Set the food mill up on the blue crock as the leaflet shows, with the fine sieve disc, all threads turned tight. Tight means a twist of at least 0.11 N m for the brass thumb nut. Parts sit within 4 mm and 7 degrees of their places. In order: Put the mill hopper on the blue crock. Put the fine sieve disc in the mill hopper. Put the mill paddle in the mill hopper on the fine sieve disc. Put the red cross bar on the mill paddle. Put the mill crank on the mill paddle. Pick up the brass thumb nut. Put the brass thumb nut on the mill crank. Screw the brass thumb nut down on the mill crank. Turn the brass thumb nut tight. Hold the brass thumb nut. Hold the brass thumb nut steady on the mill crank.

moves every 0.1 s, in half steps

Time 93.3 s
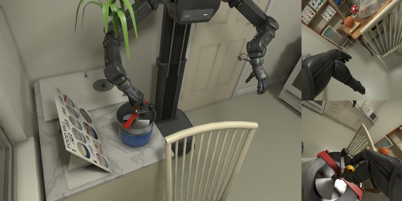C541 R491673437500600500596500472023t513520604i520555605m506557605r492536547l482535543e459617513 L640662471500600500467500594081t513510603i518411604m503411605r489410602l476412586e675616558

R501506502
R501510502
R502514504
R502514504
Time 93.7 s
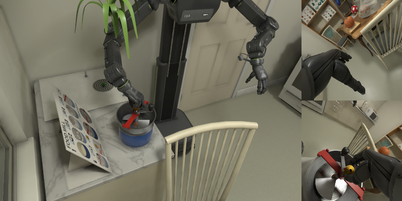C541 R491675437500600500596500472023t513520604i520555605m506557605r492536547l482535543e460618513 L640662471500600500467500594081t513510603i518411604m503411605r489410602l476412586e675616558

hold
hold
hold
R499502503500516500500t501511497i499495498m499494498
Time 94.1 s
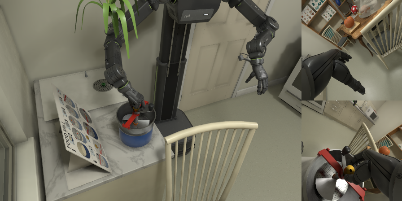C541 R491676437500600500596500472023t513520604i520555605m506557605r492536547l482535543e461618513 L640662471500600500467500594081t513510603i518411604m503411605r489410602l476412586e675616558

R497504504500534500500t501500500i500499500m500499500
R497504504500568500500t500501500i500500501m500499500
R496504502498594501500t500501500i500499500m500499500
R497502504498612501500t500505499i499497499m499497499r500498508l500498507
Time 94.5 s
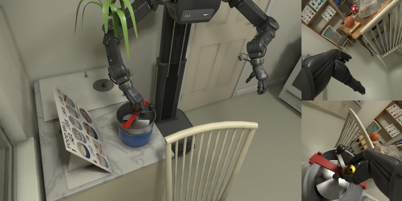C541 R491677437499600501577502436026t513520604i521557606m506559606r492536547l482535543e456617519 L640662471500600500467500594081t513510603i518411604m503411605r489410602l476412586e675616558

R500500504497618499500t500509498i498495498m499494498r500498507l500498505
R502498504497618499500t500510498i498493498m499493498r500499503l500500502e500528543
R501498502496620497500t500512498i498492498m500491497r500500498l501501498
R498498501497622499500t501513497i499491498
